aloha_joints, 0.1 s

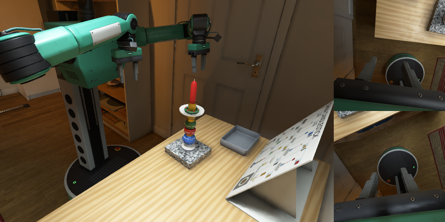R joints 100 38 -79 130 -73 98 -63, 390 -113 278, -1 0 -100, -39 -92 0, 50. L joints 98 44 -83 106 95 -96 48, 573 192 276, 10 -2 -99, -26 -96 0, 56. Torso joints 609. Base. Camera 910 -691 541, -44 76 -48, 86 51 2
[1.716, 0.767, -1.452, 1.855, 1.653, -1.682, 0.829, 0.51, 1.750, 0.662, -1.382, 2.266, -1.266, 1.704, -1.101, 0.46, 0.609, 0.000, 0.000, 0.000]

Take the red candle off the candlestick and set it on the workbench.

[1.731, 0.653, -1.435, 1.794, 1.637, -1.668, 0.786, 0.51, 1.753, 0.662, -1.380, 2.272, -1.258, 1.707, -1.085, 0.46, 0.610, 0.000, 0.000, 0.000]
